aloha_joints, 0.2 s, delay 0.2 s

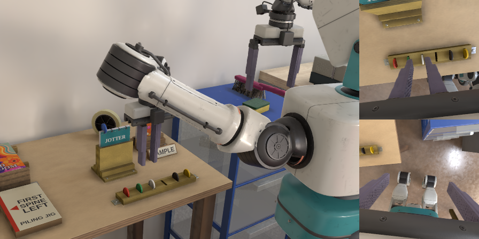R joints 133 8 -96 82 -48 97 -106, 372 14 295, 0 0 -100, 0 -100 0, 128. L joints -23 120 19 115 -67 73 -134, 382 366 98, 0 0 -100, 24 -97 0, 26. Torso joints 270. Base. Camera -583 712 671, 84 -37 -40, -38 -92 8
[-0.394, 2.096, 0.333, 2.009, -1.166, 1.282, -2.333, 0.21, 2.326, 0.148, -1.673, 1.435, -0.831, 1.688, -1.848, 1.00, 0.270, 0.000, 0.000, 0.000]

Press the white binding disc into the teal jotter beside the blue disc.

[-0.443, 2.064, 0.320, 2.086, -1.245, 1.218, -2.258, 0.21, 2.326, 0.149, -1.674, 1.438, -0.832, 1.686, -1.847, 1.00, 0.271, 0.000, 0.000, 0.000]
